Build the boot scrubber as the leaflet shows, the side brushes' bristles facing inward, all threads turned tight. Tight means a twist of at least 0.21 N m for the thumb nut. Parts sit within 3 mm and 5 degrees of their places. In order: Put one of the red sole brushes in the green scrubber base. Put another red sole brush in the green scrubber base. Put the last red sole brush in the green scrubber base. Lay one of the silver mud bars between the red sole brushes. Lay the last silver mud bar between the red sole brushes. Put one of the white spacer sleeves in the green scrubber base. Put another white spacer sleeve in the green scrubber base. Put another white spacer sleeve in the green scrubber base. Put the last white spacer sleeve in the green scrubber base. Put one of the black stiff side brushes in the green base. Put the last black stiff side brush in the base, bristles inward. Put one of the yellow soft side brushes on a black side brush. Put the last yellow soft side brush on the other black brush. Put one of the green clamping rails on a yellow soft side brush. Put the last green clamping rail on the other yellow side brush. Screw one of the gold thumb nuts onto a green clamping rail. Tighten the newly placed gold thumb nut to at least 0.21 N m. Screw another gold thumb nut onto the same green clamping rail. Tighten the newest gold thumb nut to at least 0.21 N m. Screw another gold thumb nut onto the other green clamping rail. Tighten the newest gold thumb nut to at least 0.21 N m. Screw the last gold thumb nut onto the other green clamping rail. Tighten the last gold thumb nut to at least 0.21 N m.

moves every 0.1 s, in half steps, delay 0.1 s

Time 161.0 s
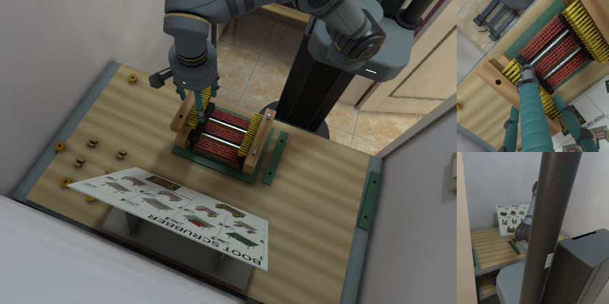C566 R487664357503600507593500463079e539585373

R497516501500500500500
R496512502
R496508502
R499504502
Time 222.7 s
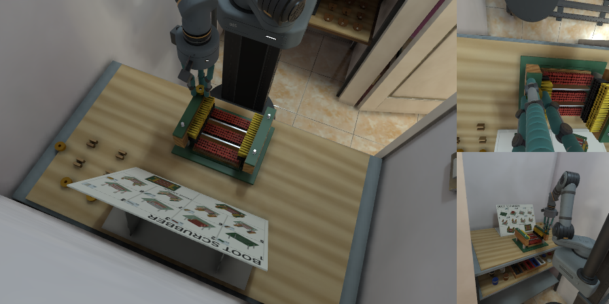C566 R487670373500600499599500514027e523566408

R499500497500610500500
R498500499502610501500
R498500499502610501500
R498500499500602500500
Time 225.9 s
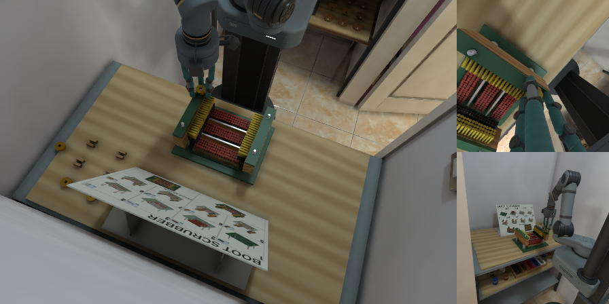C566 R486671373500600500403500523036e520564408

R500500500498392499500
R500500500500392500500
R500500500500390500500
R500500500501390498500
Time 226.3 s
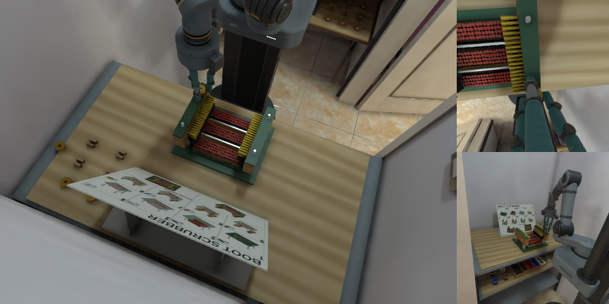C566 R487671373500600499418500443036e520564409

R500500500500392500500
R500500500500392500500
R500500500500392500500
R500500500500390500500
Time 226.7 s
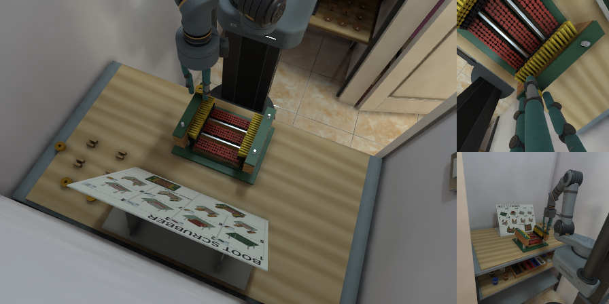C566 R487671373500600500486500401036e518563410

R500500500500398500500
R500500500501438498500
R500500500501480498500
R500500500500498500500
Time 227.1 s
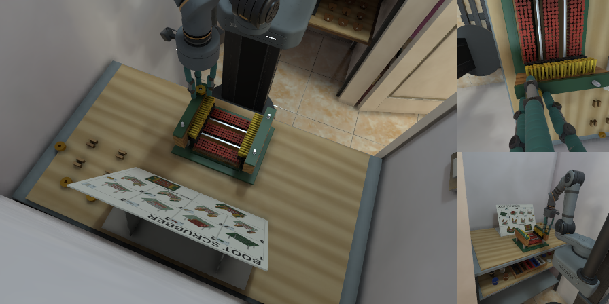C566 R487671373500600500525500403036e516563411

R500500500500500500485
hold
hold
hold
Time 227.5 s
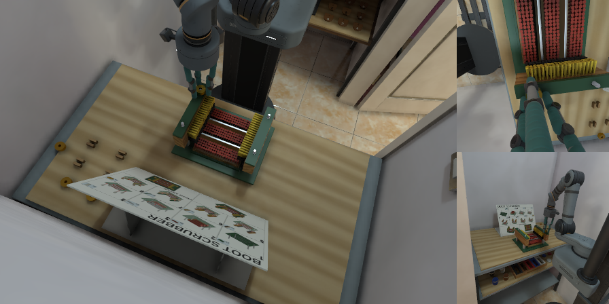C566 R487671373500600500525500403028e516563411

hold
hold
R501500498499508502493
R501500498499548502504e512502496
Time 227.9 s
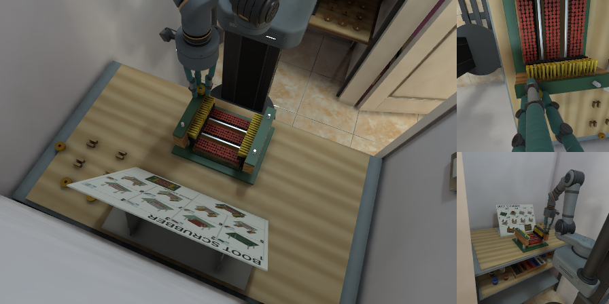C566 R486671373500600500523500403027e516563411

R501500498500588500500
R501500498500606500500
R501500498500610500500
R501500498500610500500
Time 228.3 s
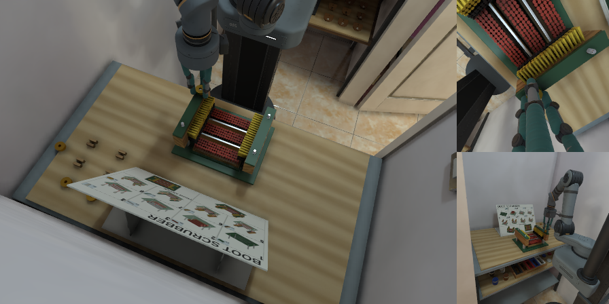C566 R487671373500600500451500413027e518564410

R499500497499608502500
R499500497500608500500
R498500499500610500500
R498500499502610501500
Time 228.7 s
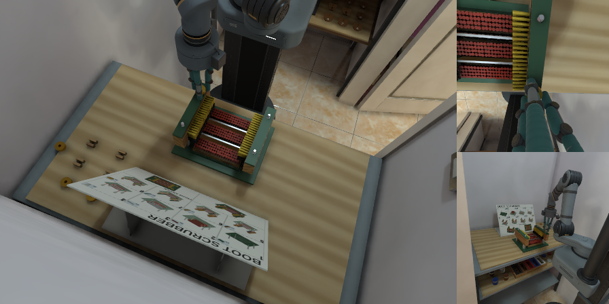C566 R487671373501600500402501478027e519564409

R498500499502608501500
R498500499499608502500
R498500499499610502500
R500500500502610501500
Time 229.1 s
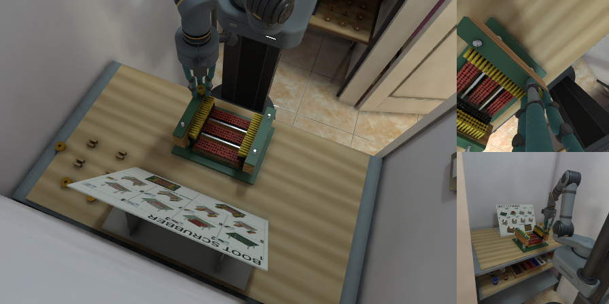C566 R487671373501600499418501558027e521565408

R500500500502608501500
R500500500502608501500
R500500500500610500500
R500500500502610501500
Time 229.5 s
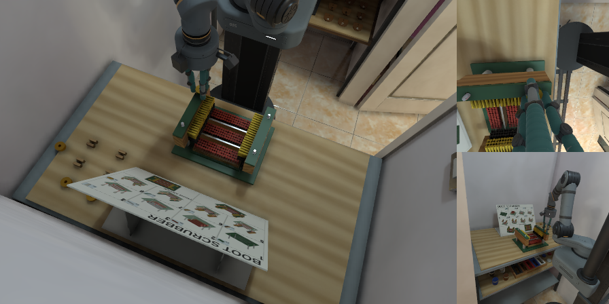C566 R487671373501600499498501600027e522565408

R500500500502610501500
R500500500502608501500
R500500500502608501500
R500500500502610501500
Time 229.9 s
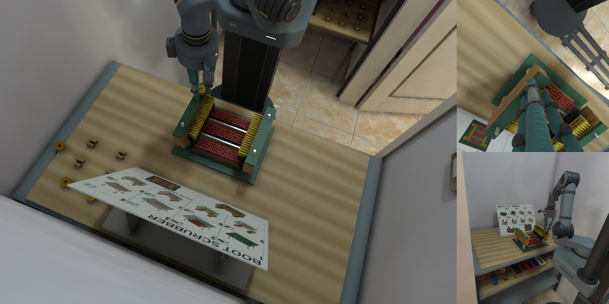C566 R486671373501600499565500576027e522566407

R500500500502610501500
R502500501502608501500
R502500501502608501500
R502500501502610501500
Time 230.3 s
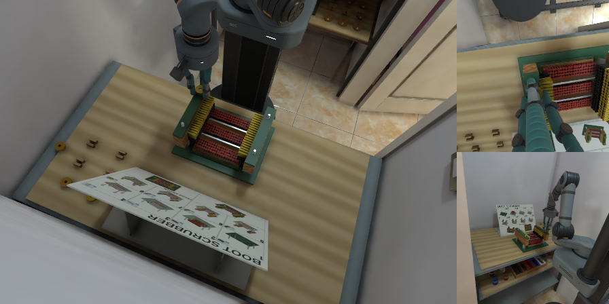C566 R486671373500600499600500503027e523566407

R502500501502610501500
R502500501500610500500
R501500498500602500500
R501500498500562500500
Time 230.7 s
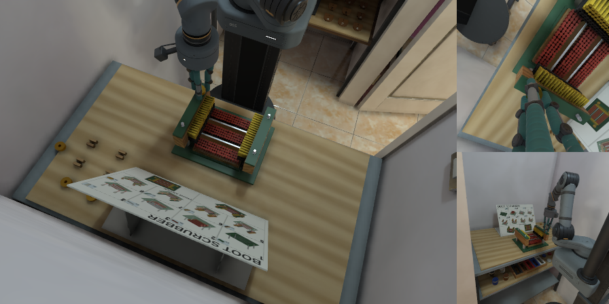C566 R486671373500600499570499429027e524567407

R501500498500522500500
hold
hold
R501500498500498500510
